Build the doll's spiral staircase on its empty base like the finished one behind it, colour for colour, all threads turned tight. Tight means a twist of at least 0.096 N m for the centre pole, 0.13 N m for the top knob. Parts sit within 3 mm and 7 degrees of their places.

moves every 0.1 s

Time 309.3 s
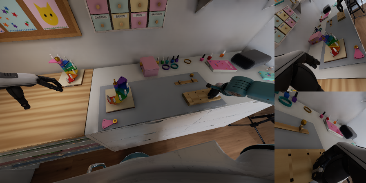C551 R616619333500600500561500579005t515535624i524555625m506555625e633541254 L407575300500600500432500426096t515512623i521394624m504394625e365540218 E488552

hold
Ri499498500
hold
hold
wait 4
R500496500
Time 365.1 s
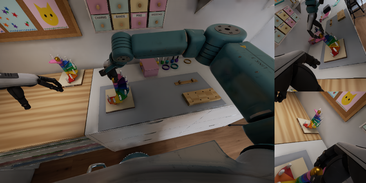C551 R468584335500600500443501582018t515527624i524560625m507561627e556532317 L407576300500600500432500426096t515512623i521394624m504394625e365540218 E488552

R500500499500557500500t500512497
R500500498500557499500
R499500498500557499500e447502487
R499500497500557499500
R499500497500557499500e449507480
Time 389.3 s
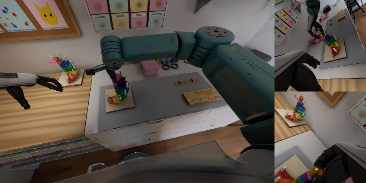C551 R469584336500600499475501597018t513528624i524561626m506560625e551533316 L407575300500600500432500426096t515512623i521394624m504394625e365540218 E488552

R498500498501557500500e449500491
R498500498501557499500e447497486
R497499498500557499500
R497500498500557499500e448498478
R497500498501554500500t506513497e452495476
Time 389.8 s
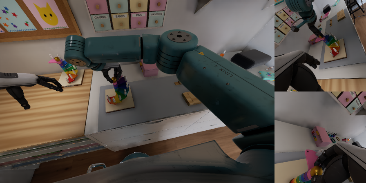C551 R469584335500600499571501571018t513528624i524561626m506560625e525533309 L406575300500600500432500426096t515512623i521394624m504394625e365540218 E488552

R497499499501536500500
hold
hold
R497499500500500500500
hold
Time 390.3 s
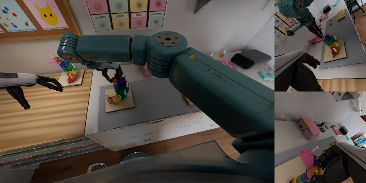C551 R469584335500600499585500553018t514528624i524562626m506560625e517533305 L407575300500600500432500426096t515512623i521394624m504394625e365540218 E488552

hold
R497500500t504509498i499492498m500494498
R497500500500499500500t502503499i499497499m500498499
Rt500499500i500501500m500501500
R497500500500498500500t500499500i500501500m500501500
R497500500500497500500t500498500i500501500m500501500
R498500500500492500500t500497500i500501500m500501500
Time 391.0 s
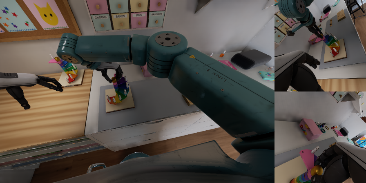C551 R469584335500600500583500556022t514527624i524565626m506563626e517533305 L407575300500600500432500426096t515512623i521394624m504394625e365540218 E488552

R499500500500476501500t500495500i500505499m500505499e518490511
R499500501500460501500t501494500i499509499m500510499
R500500500500452500500t501497500m501510498
R500500500500450500500i500503500m501505499
R500500500499450500500t501500500m501500500e545493514
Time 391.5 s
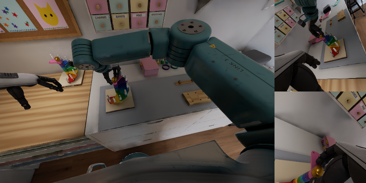C551 R468585335500600500529500596037t514522624i524573625m506574624e534529312 L407576300500600500432500426096t515512623i521394624m504394625e365540218 E488552

R500500500499450500500m500498501
R500500500500450500500e543496508
R500500500500450500500
R501500499500450500500
R501500500499451500500
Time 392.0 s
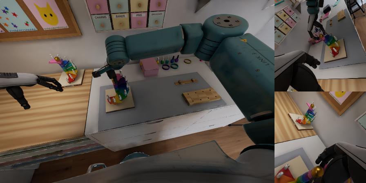C551 R468585335501600500448500586036t515522624i524572625m507572625e556528316 L407575300500600500432500426096t515512623i521394624m504394625e365540218 E488552

R500500501499453501500
R499500501499456501500
R499499501500469501500e506506500
hold
R500500500500497500500
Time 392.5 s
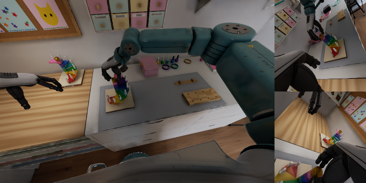C551 R468584335500600500405500530036t515522624i524572625m507572625e563532317 L407575300500600500432500426096t515512623i521394624m504394625e365540218 E488552

hold
hold
R501500500i500499500m500499500
Rt500504500i500495500m500495500
R501500500500501500500m500495500
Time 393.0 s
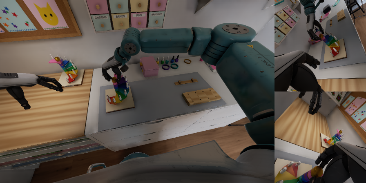C551 R469585335500600500405500530031t515523624i524569625m507569625e563532317 L407576300500600500432500426096t515512623i521394624m504394625e365540218 E488552

Rt500504500i500495500m500495500
Rt500503500i500495500m500495500
Rt500503500i500495500m500495500
Rt500504500i500495500m500495500
R500500500500501500500t500499500i500495500m500494500
